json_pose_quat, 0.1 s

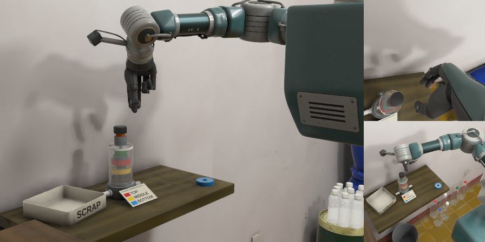R 587 50 228, 2 -2 -100, 77 -64 3, 38, tips 15 21 124, 23 73 125, 6 74 125, -10 40 65, -21 40 59. Base. Camera -334 798 412, 70 -69 -19, -70 -71 0
{"arm": {"position": [0.587, 0.050, 0.228], "rotation": [0.012, 0.904, 0.427, 0.006], "gripper": 0.038, "thumb": [0.015, 0.021, 0.124], "index": [0.023, 0.073, 0.125], "middle": [0.006, 0.074, 0.125], "ring": [-0.010, 0.040, 0.065], "little": [-0.021, 0.040, 0.059]}, "base": [0.000, 0.000, 0.000]}

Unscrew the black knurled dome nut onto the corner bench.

{"arm": {"position": [0.593, 0.080, 0.222], "rotation": [0.016, 0.932, 0.361, 0.008], "gripper": 0.043, "thumb": [0.015, 0.018, 0.124], "index": [0.024, 0.075, 0.126], "middle": [0.006, 0.075, 0.125], "ring": [-0.010, 0.040, 0.066], "little": [-0.021, 0.040, 0.060]}}
